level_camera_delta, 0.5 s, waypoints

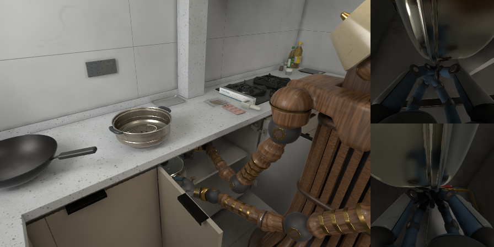R -118 897 1267, -98 11 -18, -20 -71 67, 1, tips 0 -12 179, 9 -4 177, 9 9 175, -13 -7 178. L -116 894 938, -96 5 28, 23 73 65, 1, tips 0 18 180, 8 9 175, 4 -3 171, -8 -6 175. Camera 1433, 0 47 88, 100 0 0

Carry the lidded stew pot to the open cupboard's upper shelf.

R503516504501501500499t500526482i466504473m491471478r536507473 L501519496500499499499t500471481i471491477m496521484r528506478
